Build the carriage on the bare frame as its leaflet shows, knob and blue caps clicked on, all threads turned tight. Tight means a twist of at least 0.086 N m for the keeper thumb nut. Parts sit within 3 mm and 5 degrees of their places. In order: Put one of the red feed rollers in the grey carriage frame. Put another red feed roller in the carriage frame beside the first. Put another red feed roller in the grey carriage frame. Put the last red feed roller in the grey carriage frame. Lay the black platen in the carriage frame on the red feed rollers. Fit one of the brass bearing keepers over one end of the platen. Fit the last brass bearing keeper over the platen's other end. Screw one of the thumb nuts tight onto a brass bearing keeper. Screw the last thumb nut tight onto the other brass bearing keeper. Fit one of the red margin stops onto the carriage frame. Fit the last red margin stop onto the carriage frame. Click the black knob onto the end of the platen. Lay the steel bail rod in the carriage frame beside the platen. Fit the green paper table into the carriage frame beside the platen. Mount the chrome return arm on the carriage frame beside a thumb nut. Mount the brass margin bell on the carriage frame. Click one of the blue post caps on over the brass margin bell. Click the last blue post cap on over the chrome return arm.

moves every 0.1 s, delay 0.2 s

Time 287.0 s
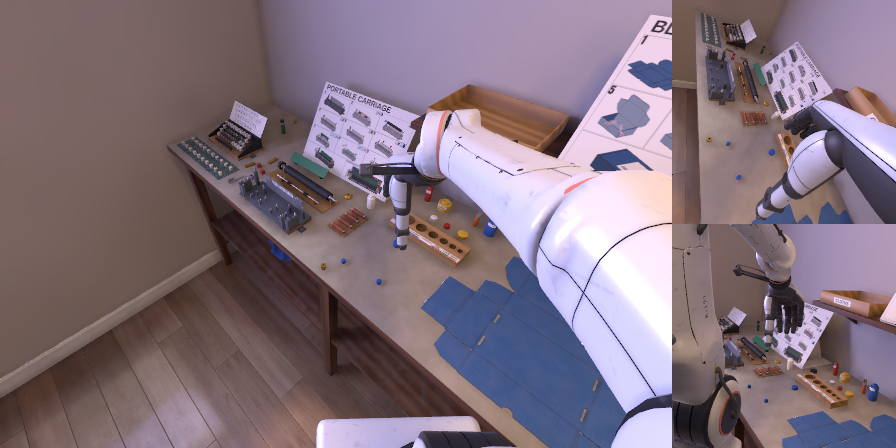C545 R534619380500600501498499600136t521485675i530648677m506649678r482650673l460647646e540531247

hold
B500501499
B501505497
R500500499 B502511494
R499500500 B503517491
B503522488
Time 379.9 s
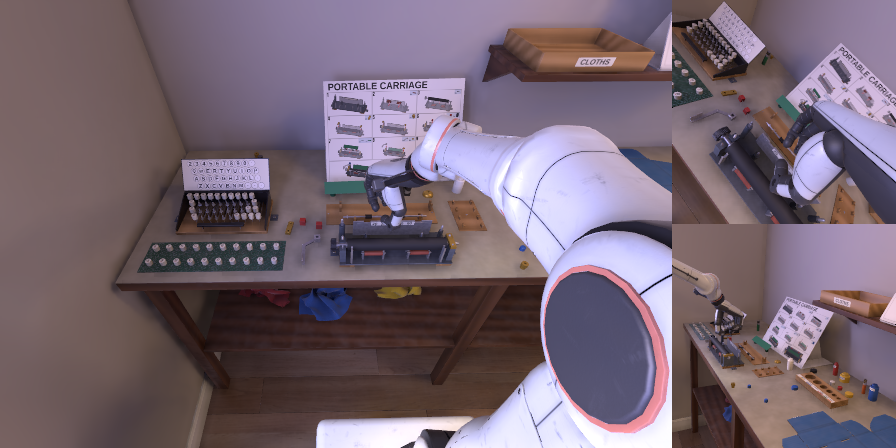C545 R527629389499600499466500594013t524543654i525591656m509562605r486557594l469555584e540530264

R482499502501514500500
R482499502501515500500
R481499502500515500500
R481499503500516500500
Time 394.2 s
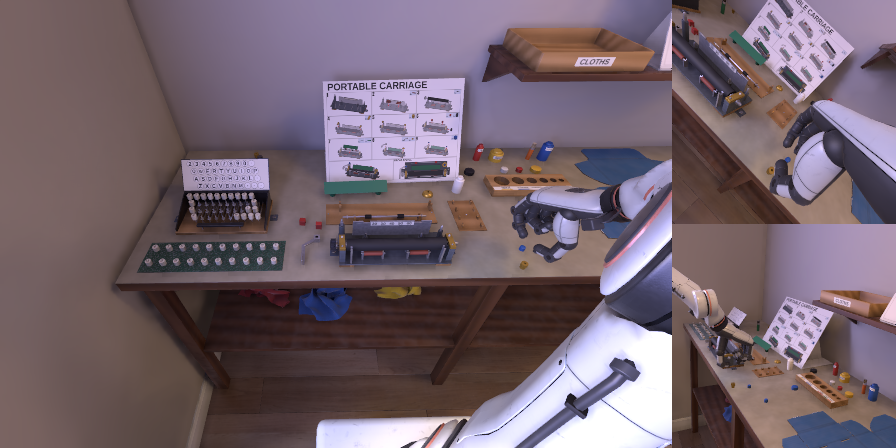C545 R613635371499600500474500597013t524542655i525591657m509562605r486557594l470555584e557533276

R500519500
hold
hold
hold
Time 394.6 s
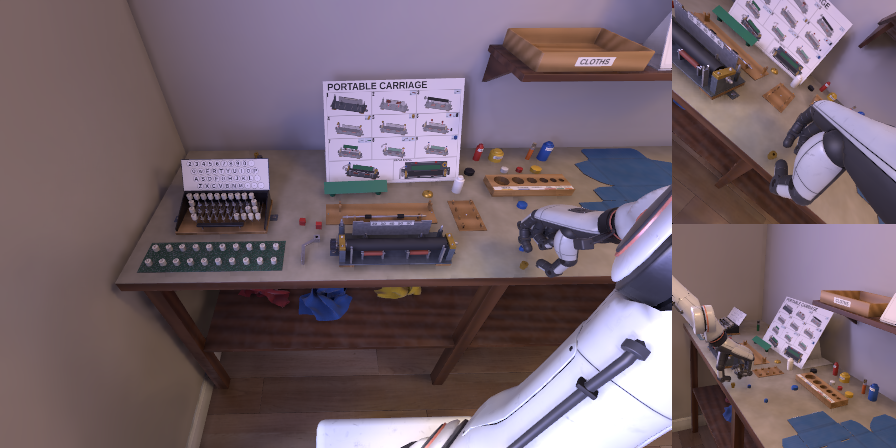C545 R619647370500600500481500598013t524542655i525591657m509562605r486557594l470555584e561535279

hold
hold
R499499500
R498499501
hold
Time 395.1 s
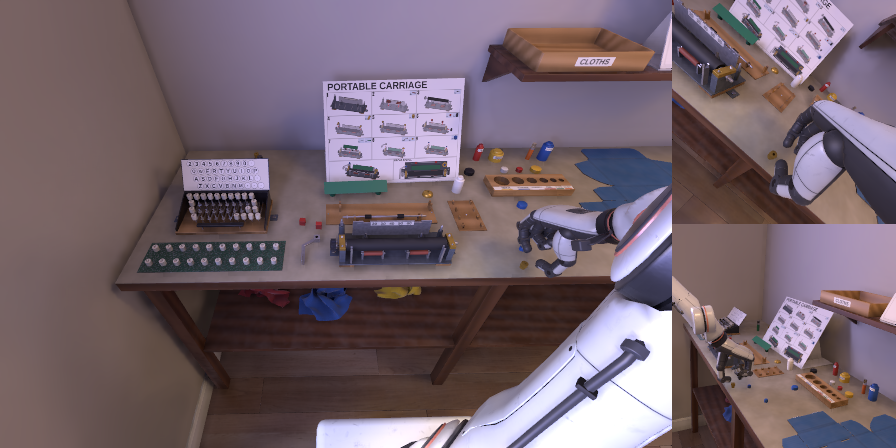C545 R619647370501600500481500598013t524542655i525591657m509562605r486557594l470555584e561535279

hold
hold
R496510498
R492520498
R493520499
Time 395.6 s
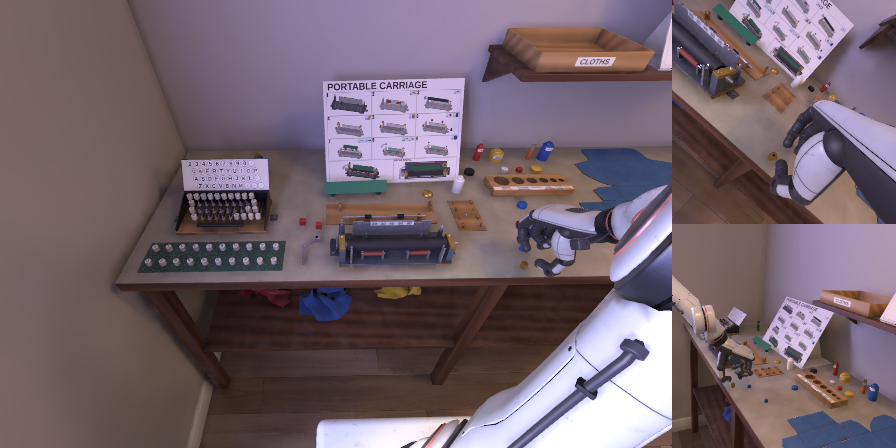C545 R618647371501600500481500598013t524542655i525591657m509562605r486557594l470555584e561535279

R498512499
R499506499
hold
hold
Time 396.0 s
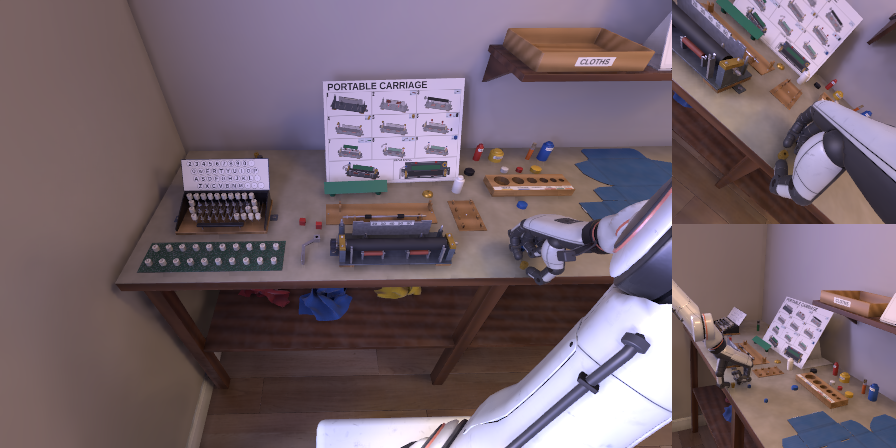C545 R616654370501600500481500598013t524542655i525591657m509562605r486557594l470555584e562535280

hold
Rt500506500i500495500
hold
Ri500495500
Rt500502500i501494500
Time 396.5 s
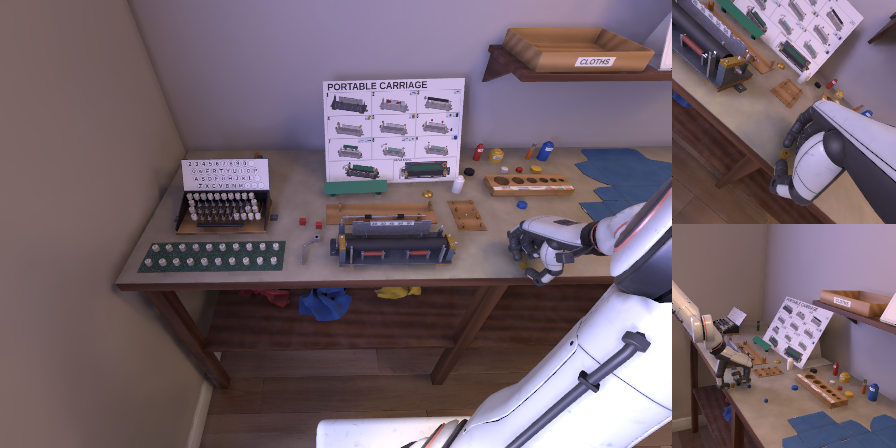C545 R616655370501600500481500598009t524545655i525589657m509562605r486557594l470555584e562535281

Rt500502500i501494500
Rt500502500i501494500
Rt500499499i500499499
R500500499t500502498i500496498m500500499r500500498l500500499
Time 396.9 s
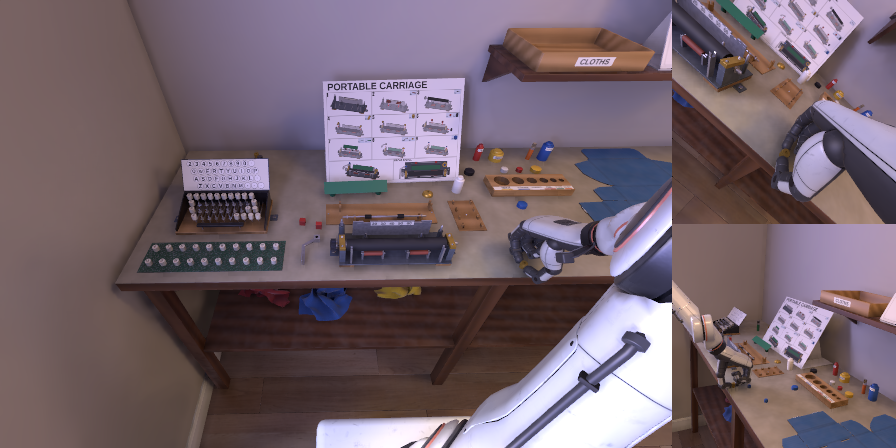C545 R616655370501600500481500598003t524548655i526584657m509561605r486557594l470555584e562535280

Rt501506497i501493496m500500495r500500496l500500496
Rt501509496i501491495r500500496l501500496
Rm500500495r500500496l501501496
Rt501510496i501492496m500500496r500500496l501501496
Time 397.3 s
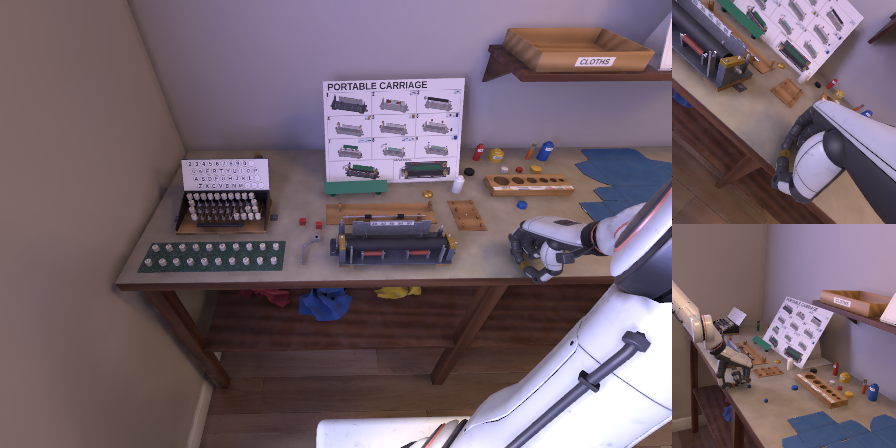C545 R616655370501600500481500598002t524548654i526581657m509561603r486557592l470556583e562535280

Rt501506498i501495498m500500496r500500496
Rt501503499i501497499m500500496r500501496l500501497
Rm500500496r500501496l500501497
R500494500m500500496r500501496l500501497
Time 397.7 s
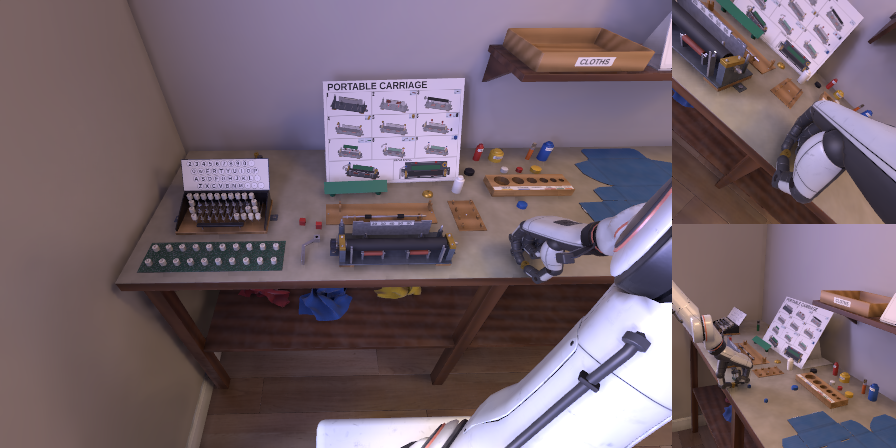C545 R616655370501600500481500598001t524549653i526581656m509562597r486557587l470557578e562535281

R500485500m500500496r499501496l500501497
R499472500
R498462499m500502498r499502498l500501498
R492458501500503501500t500505499i500496498m500502498l500501499
